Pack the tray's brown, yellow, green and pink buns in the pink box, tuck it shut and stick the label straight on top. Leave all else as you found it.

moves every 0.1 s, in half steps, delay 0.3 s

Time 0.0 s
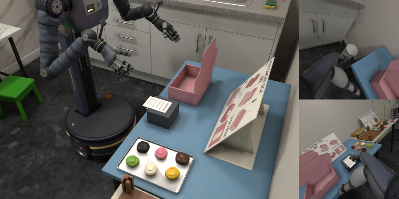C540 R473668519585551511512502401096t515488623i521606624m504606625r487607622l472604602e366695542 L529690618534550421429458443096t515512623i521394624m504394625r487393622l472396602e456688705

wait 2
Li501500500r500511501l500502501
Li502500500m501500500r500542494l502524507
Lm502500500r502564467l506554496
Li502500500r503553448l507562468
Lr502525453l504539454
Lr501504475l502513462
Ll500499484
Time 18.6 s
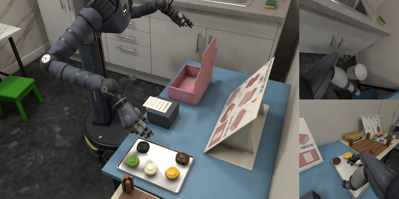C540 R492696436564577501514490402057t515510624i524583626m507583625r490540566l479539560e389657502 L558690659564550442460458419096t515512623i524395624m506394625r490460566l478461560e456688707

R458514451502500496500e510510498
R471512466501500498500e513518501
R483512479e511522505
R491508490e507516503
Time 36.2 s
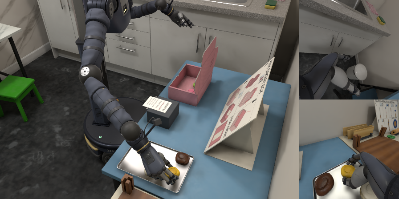C540 R516717401559580509521495402039t516522624i524575625m506576625r490540564l479539557e435661482 L558690659564550442460458419096t515512623i524395624m506394625r490460566l478461560e456688707

R501462503500498500500i500498500r500501498l500501498
R503450512500496500500t499500500e469468486
R506446527500492500500r500501501l500500501
R510448546498486499500r500500502l500500502
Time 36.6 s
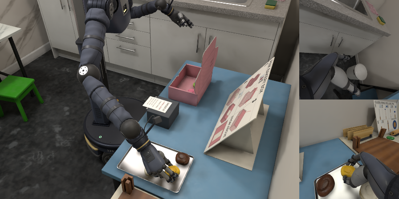C540 R516714401559580509521495402033t516524624i524572625m506573625r490540561l479539555e434660481 L558690659564550442460458419096t515512623i524395624m506394625r490460566l478461560e456688707

R516454564498482499500r500500503
R519464580498476499500t501500500l500500502
R523472593497472501500r500500502
R524480600497470501500l500499502
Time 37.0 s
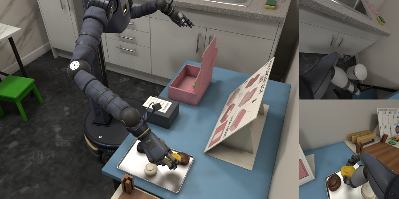C540 R518703408558580513529494404034t515523624i524571625m506572625r490541562l479540556e425653479 L558690659564550442460458419096t515512623i524395624m506394625r490460566l478461560e456688707

R525482603496470498500e472500510
R520484605496470498500t499500500m500499501e474502510
R517484606498470499500r500500501e476502509
R515486605498472499500e479500508
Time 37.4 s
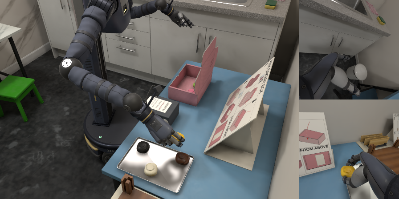C540 R523697429554581522548492412035t516522624i524571625m506572625r490541564l478539558e417652481 L558690659564550442460458419096t515512623i524395624m506394625r490460566l478461560e456688707

R513488606498472499500t500501500
R508486606498472499500
R507486608498472499500
R507488608497472501500
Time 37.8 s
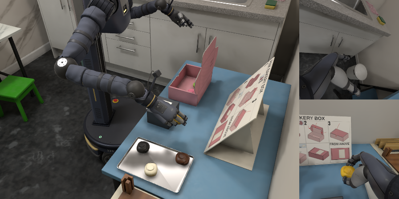C540 R526694452549581531565490425035t515521624i524571625m506572626r490541565l478539558e412652483 L558690659564550442460458419096t515512623i524395624m506394625r490460566l478461560e456688707

R510490607497472501500e499494497
R515494605498474499500e508492492
R518496604498474499500e520494489
R524500604496472498500e529494484
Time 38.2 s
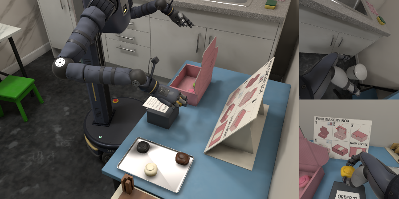C540 R528691476542582539579488440035t515521624i524571625m506572626r490541565l478539558e409653484 L558690659564550442460458419096t515512623i524395624m506394625r490460566l478461560e456688707

R529504604496472498500
R532508601498474499500
R535510600498474499500
R534510598497476501500
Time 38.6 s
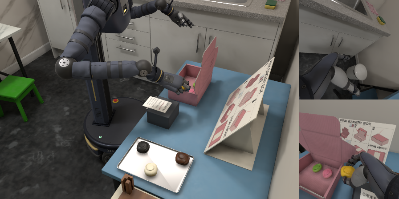C540 R532691500534583544590486458035t515521624i524571625m506572626r490541565l478539558e413652482 L558690659564550442460458419096t515512623i524395624m506394625r490460566l478461560e456688707

R532508592497478501500
R527506577498480499500
R522506560499484497500
R514504539498490499500
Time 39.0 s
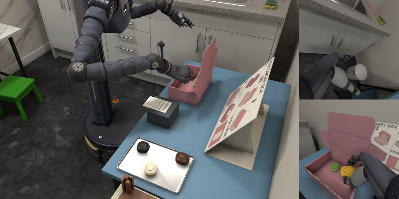C540 R539693522524584548596486476035t515521624i524571625m506572626r490541565l478539558e425655480 L558690659564550442460458419096t515512623i524395624m506394625r490460566l478461560e456688707

R507502523500494500500
R503500512
hold
hold
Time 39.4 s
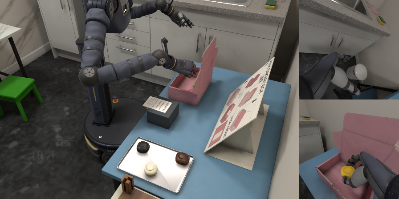C540 R543694533520585549598485486035t515521624i524571625m506572626r490541565l478539558e434663483 L558690659564550442460458419096t515512623i524395624m506394625r490460566l478461560e456688707

hold
R500510500
R500522500
R499540502
R499556502498500499500
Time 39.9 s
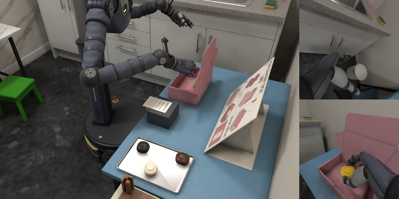C540 R543694534520585549598485487035t515521624i524571625m506572626r490541565l478539558e435664483 L558690659564550442460458419096t515512623i524395624m506394625r490460566l478461560e456688707

R499566502
R500568500
R500556500
R500542500
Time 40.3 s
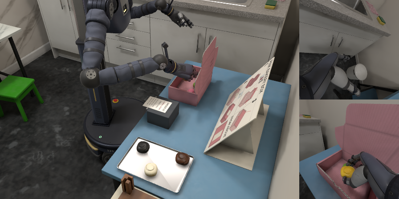C540 R543702535520585549598485487035t515521624i524571625m506572626r490541565l478539558e434667486 L558690659564550442460458419096t515512623i524395624m506394625r490460566l478461560e456688707

R500526500
R500512500
hold
hold
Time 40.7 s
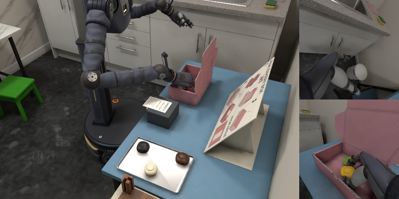C540 R543715535520585549598485487035t515521624i524571625m506572626r490541565l478539558e434671489 L558690659564550442460458419096t515512623i524395624m506394625r490460566l478461560e456688707

R500500500
hold
hold
Rt500498500i500502500m500502500l501500501
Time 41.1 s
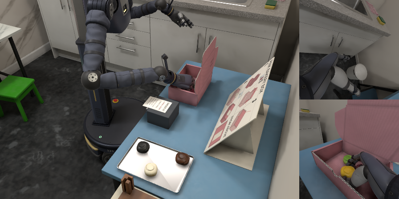C540 R543716535520585549598485487035t515521624i524571625m506572626r490541565l478539558e434672489 L558690659564550442460458419096t515512623i524395624m506394625r490460566l478461560e456688707

Rt500493500i500508500m500507500r500500501
Rt500490500i500511500m500510500
Ri500509500m500509500l500500501
Rt500495500i500505500
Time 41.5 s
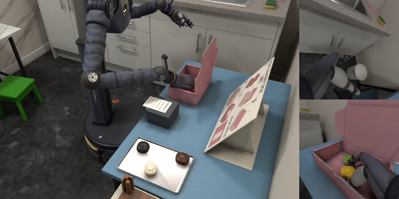C540 R543717535520585549598485487037t515520624i524572625m506573626r490541565l479539559e434672489 L558690659564550442460458419096t515512623i524395624m506394625r490460566l478461560e456688707

hold
hold
hold
hold
hold
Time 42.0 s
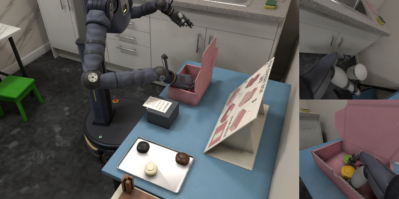C540 R543716535520585549598485487056t515511625i524582625m506583626r490541566l479539560e434672489 L558690659564550442460458419096t515512623i524395624m506394625r490460566l478461560e456688707

R500498500
R500494500
R500484500
R500470500
R500452500
R499434497
R495424487500504500500
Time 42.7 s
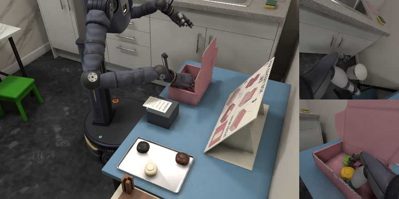C540 R543714535520585549598485487056t515511625i524582625m506583626r490541566l479539560e434671489 L558690659564550442460458419096t515512623i524395624m506394625r490460566l478461560e456688707

R491424476503508499500
R483434458503514499500
R477446438503520499500
R472462420505524498500e441452485
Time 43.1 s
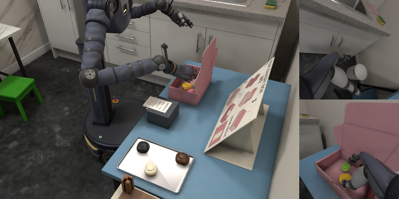C540 R543699533521585548598485484056t515511625i524582625m506583626r490541566l479539560e434666485 L558690659564550442460458419096t515512623i524395624m506394625r490460566l478461560e456688707

R466472409505528498500e434464497
R464476402505530498500e430480511
R465478400505532498500e434496521
R465482400503532497500
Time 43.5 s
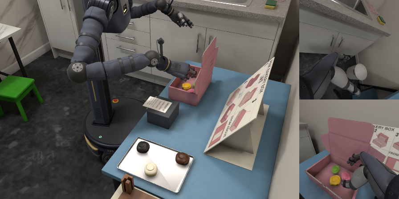C540 R538689518530583547594484469056t515511625i524582625m506583626r490541566l479539560e425656480 L558690659564550442460458419096t515512623i524395624m506394625r490460566l478461560e456688707

R467486400503532497500
R474494399505534498500
R482504401505534498500
R491514405505536498500
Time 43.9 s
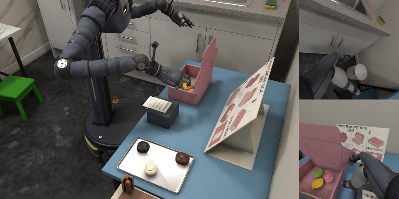C540 R530684496542581541583483447056t515511625i524582625m506583626r490541566l479539560e410654484 L558690659564550442460458419096t515512623i524395624m506394625r490460566l478461560e456688707

R497522407505538498500
R503526408505538498500e518534514
R505528408505538498500e526534511
R504528412505538498500
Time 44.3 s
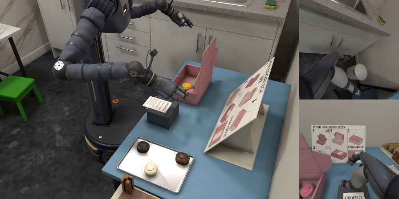C540 R527685474554578532566485426056t515511625i524582625m506583626r490541566l479539560e406659490 L558690659564550442460458419096t515512623i524395624m506394625r490460566l478461560e456688707

R502528416505538498500
R501524424503538497500
R497520431503538497500
R493516440506538496500
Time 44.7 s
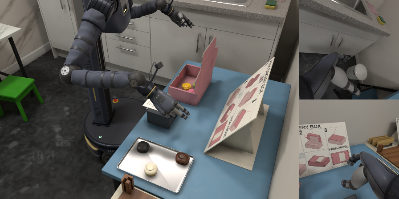C540 R528690454562576519543488410056t515511625i524582625m506583626r490541566l479539560e411667493 L558690659564550442460458419096t515512623i524395624m506394625r490460566l478461560e456688707

R492512448506538496500
R490510454505538498500
R487510455505536498500e537526516
R486512452503534497500e535518511
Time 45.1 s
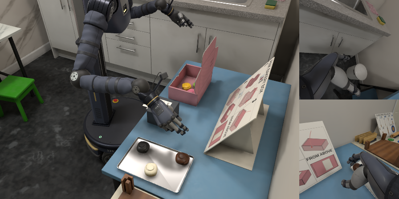C540 R527694439568574504515491402056t515511625i524582625m506583626r490541566l479539560e419676497 L558690659564550442460458419096t515512623i524395624m506394625r490460566l478461560e456688707

R487516451503530499500
R490518454503522499500
R493520462503514499500
R495516472500508500500
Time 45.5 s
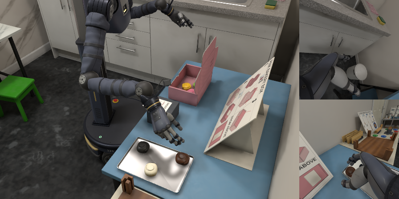C540 R525697428568572489489495401056t515511625i524582625m506583626r490541566l479539560e427682501 L558690659564550442460458419096t515512623i524395624m506394625r490460566l478461560e456688707

R495510481500504500500
R498504490
hold
hold
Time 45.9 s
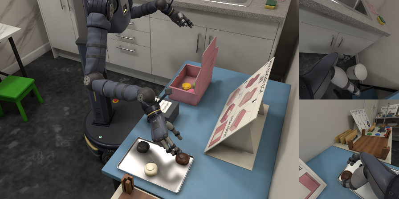C540 R523701420567572484480497402056t515511625i524582625m506583626r490541566l479539560e433683501 L558690659564550442460458419096t515512623i524395624m506394625r490460566l478461560e456688707

R503510499t500496500i500504500m500503500
R507522499502498501500t500493500i500507500m500506500
R511538496504496500500
R513550495504494500500
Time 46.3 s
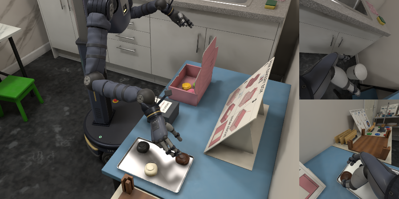C540 R523701419567572483479497402057t515511625i524583625m506583626r490541566l479539560e433682501 L558690659564550442460458419096t515512623i524395624m506394625r490460566l478461560e456688707

R512552497
R510544498500498500500
R507532499
R504518500
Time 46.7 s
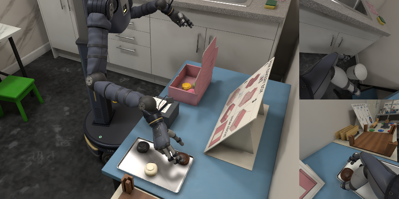C540 R525710418568573488483499402069t515505625i524589625m506589626r490541566l479539560e435683501 L558690659564550442460458419096t515512623i524395624m506394625r490460566l478461560e456688707

R500508500
Re493496495
hold
hold
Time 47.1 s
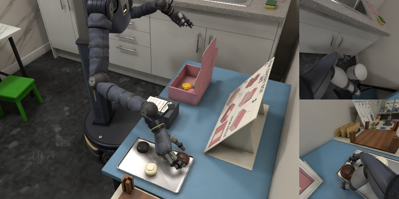C540 R527716418568573488483499401070t515504625i524589625m506589626r490541566l479539560e438684502 L558690659564550442460458419096t515512623i524395624m506394625r490460566l478461560e456688707

Rt500504500i500496500m500496500
Rt500512500i500488500m500488500
hold
Rt500502500i500499500m500499499
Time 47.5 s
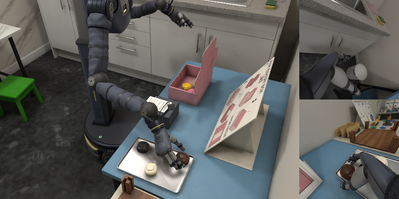C540 R527717418568573488483499401070t515504625i524589625m506589626r490541566l479539560e437683501 L558690659564550442460458419096t515512623i524395624m506394625r490460566l478461560e456688707

Rt501506500i500497500m500497499r500500498l500500498
Rt500498500i500499500m500499500r500499500l500500499
Rt500504500i500495500m500495500
Rt500506499i500495499m500494499r499500498l500501498
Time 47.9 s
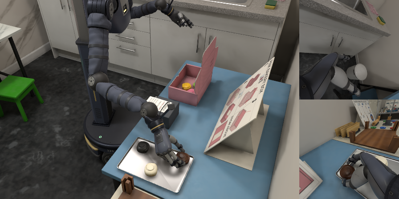C540 R527717418568573488483499401052t515513625i524581626m506580625r490541566l479539560e437683501 L558690659564550442460458419096t515512623i524395624m506394625r490460566l478461560e456688707

Rr500500497l501500497
Rt500507499i500496499m500495499l501501497
Rt500503500i500497500m500497500r500500497l501501498
Rt500501500l500501498
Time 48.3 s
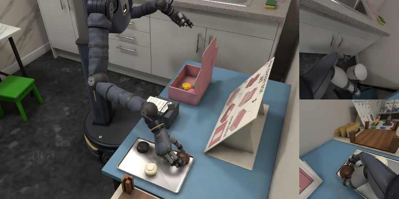C540 R527716418568573488483499401043t515517624i524575625m506575625r490540564l478539558e437683501 L558690659564550442460458419096t515512623i524395624m506394625r490460566l478461560e456688707

R500498500r500501498
R500494500m500498500r500501500l500500501
R500486500r500501501
R500472500r500500502l500499502
R498460504500498500500t500501500r500500502l500499502
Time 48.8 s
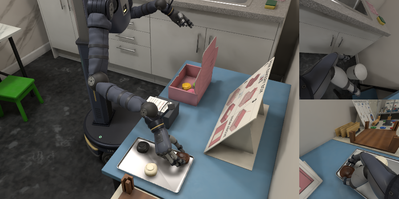C540 R527716418568573488483499401038t515520624i524572625m506572625r490540560l479540554e437683501 L558690659564550442460458419096t515512623i524395624m506394625r490460566l478461560e456688707

R498446514500494500500r500500502
R497440527500490500500t500500501
R493444545499482502500r500500501l500500501
R491452561498474504500
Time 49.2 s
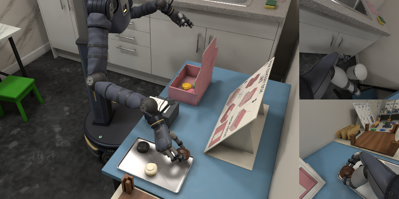C540 R527709419568573489484499401037t515519624i524572625m506571625r490541563l479539557e436682500 L558690659564550442460458419096t515512623i524395624m506394625r490460566l478461560e456688707

R491460577498468504500t500502499r500500501
R491468590498464504500i500499500m500498500e432476496
R491474594498462504500e434472495
R495478596498460504500e444472498
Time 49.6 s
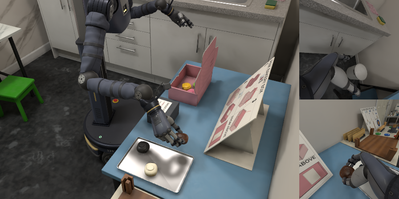C540 R525698430568574498499498400038t515518625i524572625m506571625r490541564l478539558e427680499 L558690659564550442460458419096t515512623i524395624m506394625r490460566l478461560e456688707

R502482599497460503500m500499500e456474496
R509488600497462503500l501500501e466476494
R514494602498462504500
R521496603498462504500
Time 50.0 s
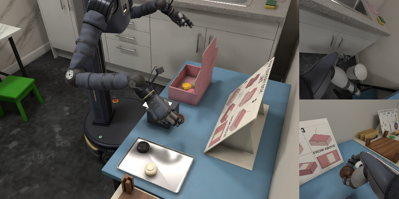C540 R524692451563576515527496404036t515519624i524572625m506570625r490541564l478539558e414675498 L558690659564550442460458419096t515512623i524395624m506394625r490460566l478461560e456688707

R522498604498462504500
R522500604498460504500
R522500604498462504500e512476473
R524498604497462503500e522478470
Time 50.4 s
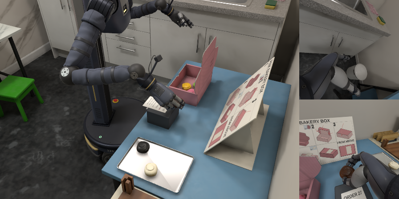C540 R527691475555578530553495415036t515519624i524572625m506570625r490541565l479539559e409670497 L558690659564550442460458419096t515512623i524395624m506394625r490460566l478461560e456688707

R524498604497462503500
R527498603498462504500
R529500602498462505500
R534502602498462505500
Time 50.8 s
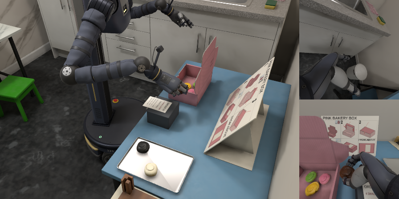C540 R532691498542580542575495434036t515519624i524571625m506570625r490541565l479539559e412666492 L558690659564550442460458419096t515512623i524395624m506394625r490460566l478461560e456688707

R540504598497462503500
R544504598497464503500
R547504597498464504500
R549504593498464504500
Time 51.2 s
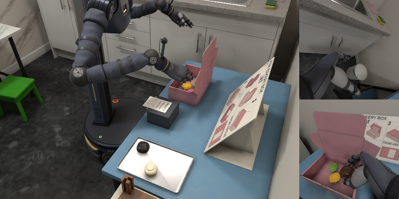C540 R538692521525583550591497459036t515519624i524571625m506570625r490541565l479539559e424664486 L558690659564550442460458419096t515512623i524395624m506394625r490460566l478461560e456688707

R544504580499470502500
R535504565499476502500
R522502545499484502500
R513500525500490500500
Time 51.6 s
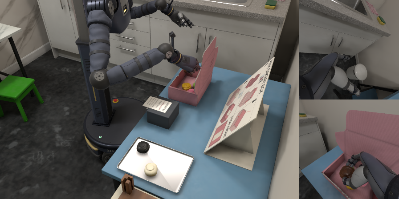C540 R547693542509584553599499484036t515519624i524571625m506570625r490541565l479539559e444670487 L558690659564550442460458419096t515512623i524395624m506394625r490460566l478461560e456688707

R506500511
hold
hold
hold
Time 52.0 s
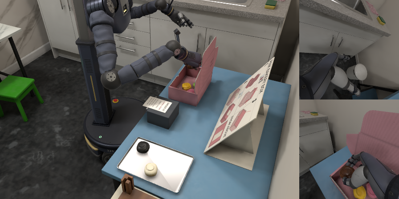C540 R551693550502585553600500496036t515519624i524571625m506570625r490541565l479539559e455673492 L558690659564550442460458419096t515512623i524395624m506394625r490460566l478461560e456688707

R500508500
R500522500
R499540502
R501554503
R502562501
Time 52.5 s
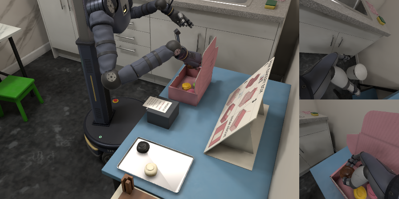C540 R551694550503585553600500495036t515519624i524571625m506570625r490541565l479539559e455674492 L558690659564550442460458419096t515512623i524395624m506394625r490460566l478461560e456688707

R500564500
R500554500498500499500
R500540500
R500522500
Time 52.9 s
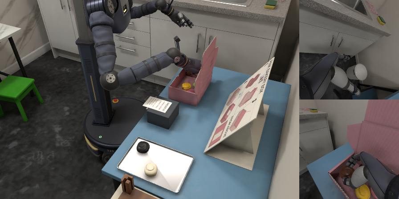C540 R551705551502585553600500495036t515519624i524571625m506570625r490541565l479539559e453677494 L558690659564550442460458419096t515512623i524395624m506394625r490460566l478461560e456688707

R500512500
R500506500
hold
hold
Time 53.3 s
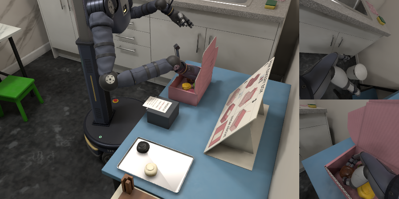C540 R551714551503585553600500496036t515519624i524571625m506570625r490541565l479539559e451679496 L558690659564550442460458419096t515512623i524395624m506394625r490460566l478461560e456688707

hold
Rt500500501m500501500
Rt500497500i500505500m500506500r500499501
Rt500493500i500510500m500511500
Rt500492500i500510501m500511500l500500501
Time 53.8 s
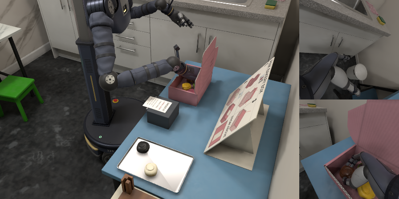C540 R551715551503585553600500495036t515519624i524571625m506570625r490541565l479539559e451679497 L558690659564550442460458419096t515512623i524395624m506394625r490460566l478461560e456688707

Ri500507500
Ri500503500
hold
hold
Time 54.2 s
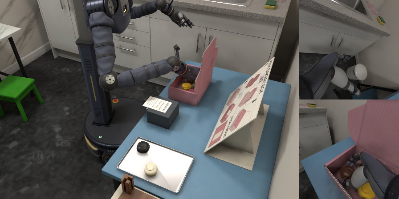C540 R551715551503585553600500495051t515514624i524580625m506580625r491540566l479539559e451679497 L558690659564550442460458419096t515512623i524395624m506394625r490460566l478461560e456688707

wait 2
R500494500
R500488500
R500474500
R498456499
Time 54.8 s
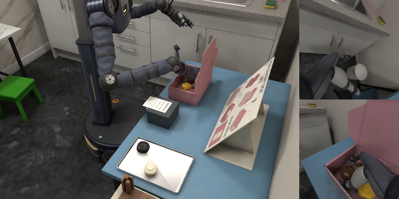C540 R551715551503585553600500495057t515510625i524583625m506583625r490540566l479539560e451679497 L558690659564550442460458419096t515512623i524395624m506394625r490460566l478461560e456688707

R498438499
R501424498
R501418507
R500422520
